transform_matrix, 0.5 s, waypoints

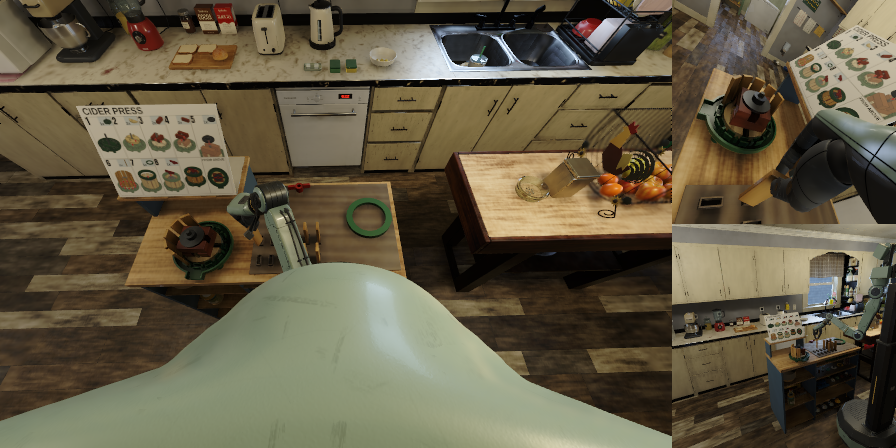R 502 303 1013, 1 4 -100, 45 89 4, 0, tips 19 43 148, 22 67 150, 8 52 81, -14 49 72. Base. Camera 97 2 1743, 50 1 -87, 3 -100 0
matrix: -0.893 0.449 0.013 0.502 0.449 0.892 0.041 0.303 0.007 0.043 -0.999 1.013; gripper: 0.000; thumb: 0.019 0.043 0.148; index: 0.022 0.067 0.150; middle: 0.008 0.052 0.081; ring: -0.014 0.049 0.072
base: 0.000 0.000 0.000

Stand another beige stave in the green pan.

matrix: -0.668 0.744 0.033 0.473 0.744 0.667 0.035 0.374 0.004 0.047 -0.999 1.043; thumb: 0.021 0.052 0.146; index: 0.023 0.057 0.147; middle: 0.008 0.053 0.077; ring: -0.014 0.050 0.069
